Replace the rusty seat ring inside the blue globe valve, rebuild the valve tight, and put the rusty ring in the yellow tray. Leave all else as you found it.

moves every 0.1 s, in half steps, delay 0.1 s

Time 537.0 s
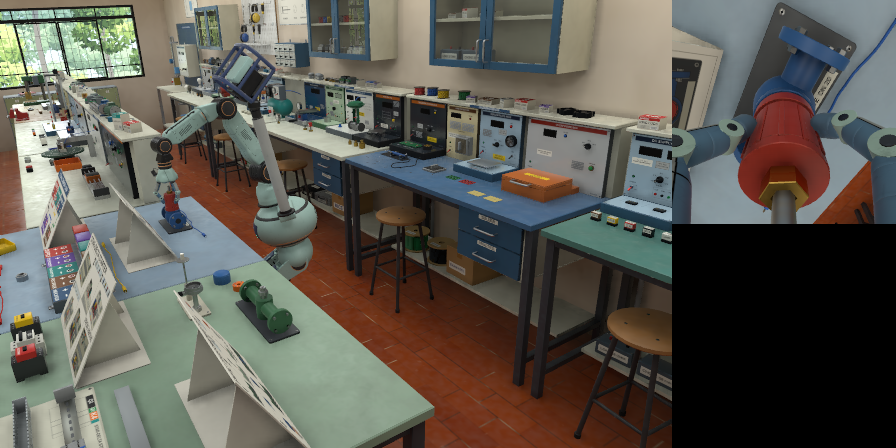C522 R303685817500600499588500548048t500468646i528515646m472516646e364595872

hold
Rt500515495i479488491m521489491
Rt500506498i492495497m509496497
Rt500499500i501500500m499500500
Rt500497500i502501500m498501500
Rt500496500i503502500m496502500
hold
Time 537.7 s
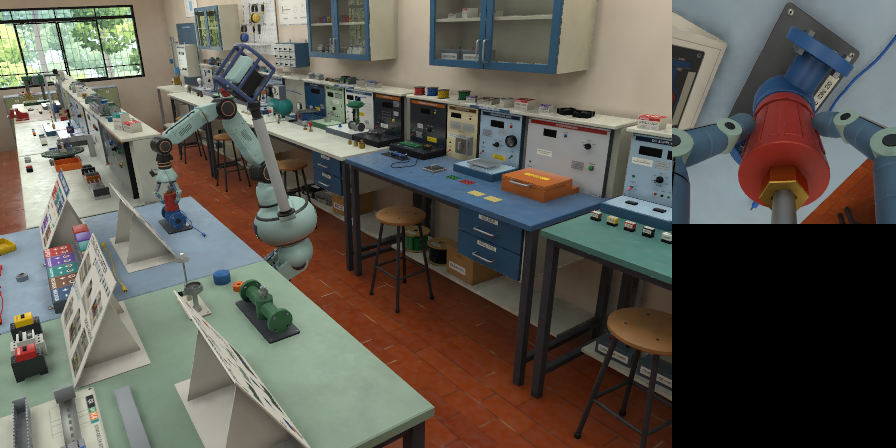C522 R303685817500600500585500552052t500466646i530516646m470517646e364595872

Ri502501500
Rt500499500i502502500m499501500
R500500500500506500500t500499500m499501500
R500500500500542500500t500498500
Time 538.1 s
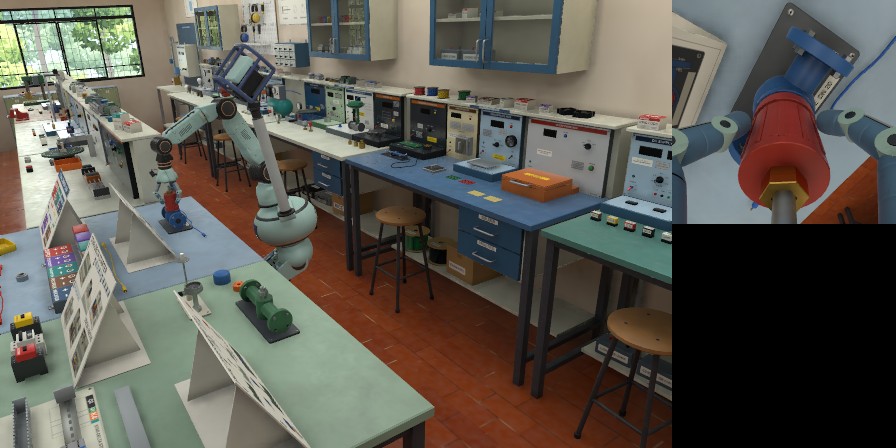C522 R303685817500600500585500552059t500463646i533518646m467518646e364595872

R500500500500584500500t500499501
R500500500500606500500i500501501
R500500500500612500500
R500500500502612499500
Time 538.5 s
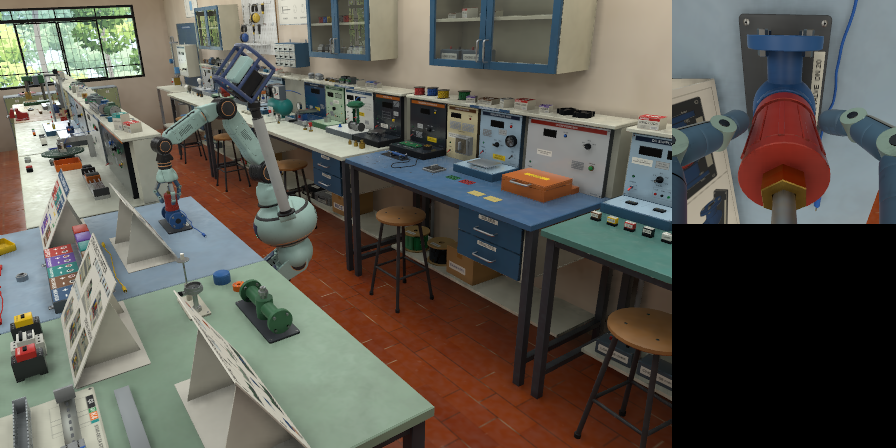C522 R303685817500600499600500492061t500461647i534520647m467519646e364595872

R500500500502612499500
R500500500500610500500
R500500500500610500500
R500500500500610500500
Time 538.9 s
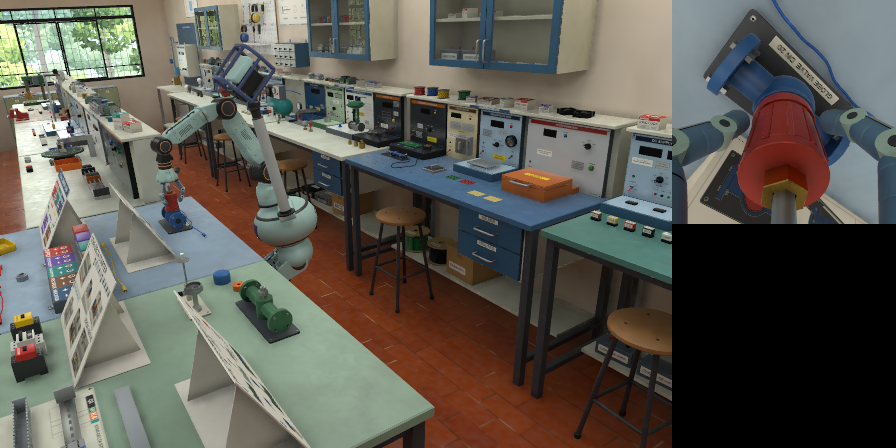C522 R303685817500600500561500420061t500462647i534520647m467519646e364595872

R500500500500610500500
R500500500500612500500
R500500500502610499500
R500500500502610499500
